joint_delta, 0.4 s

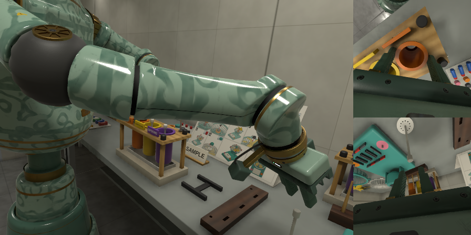R joints 67 34 -63 54 90 -60 1, 684 -290 165, 51 26 -82, -45 89 0, 28. L joints 64 42 -83 132 108 -116 126, 288 144 164, -9 0 -100, 0 100 0, 69. Torso joints 407. Base. Camera 451 -659 395, -2 96 -26, 100 5 7

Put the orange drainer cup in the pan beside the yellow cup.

R489487504474497519475500 L504500499502505499503515 B500500500
